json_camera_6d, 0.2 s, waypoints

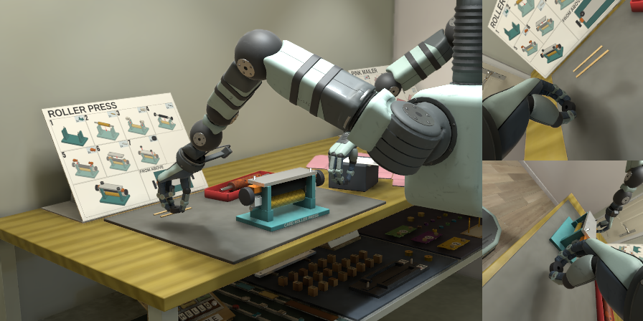R 260 47 1699, 0 98 22, -77 14 -62, 18, tips 13 24 104, 20 53 105, 5 55 106, -9 35 49. L -149 105 1540, 2 98 21, 86 10 -50, 18, tips 13 -24 104, 20 -54 106, 5 -55 106, -8 -34 49. Base. Camera 493, -2 -98 -22
{"right": {"position": [0.260, 0.047, 1.699], "rotation": [0.635, 0.164, -0.755, -0.772, 0.140, -0.620], "gripper": 0.018, "thumb": [0.013, 0.024, 0.104], "index": [0.020, 0.053, 0.105], "middle": [0.005, 0.055, 0.106], "ring": [-0.009, 0.035, 0.049]}, "left": {"position": [-0.149, 0.105, 1.540], "rotation": [0.509, -0.192, 0.839, 0.860, 0.096, -0.500], "gripper": 0.018, "thumb": [0.013, -0.024, 0.104], "index": [0.020, -0.054, 0.106], "middle": [0.005, -0.055, 0.106], "ring": [-0.008, -0.034, 0.049]}, "base": [0.000, 0.000, 0.000]}

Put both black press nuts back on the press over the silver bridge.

{"right": {"position": [0.251, 0.022, 1.686], "rotation": [0.748, 0.138, -0.649, -0.663, 0.162, -0.731], "gripper": 0.003, "thumb": [0.013, 0.034, 0.101], "index": [0.019, 0.049, 0.104], "middle": [0.005, 0.048, 0.103], "ring": [-0.009, 0.036, 0.047]}, "left": {"position": [-0.126, 0.074, 1.536], "rotation": [0.471, -0.188, 0.862, 0.882, 0.083, -0.464], "gripper": 0.003, "thumb": [0.013, -0.036, 0.101], "index": [0.019, -0.048, 0.104], "middle": [0.005, -0.048, 0.103], "ring": [-0.008, -0.035, 0.048]}, "base": [0.000, 0.000, 0.000]}
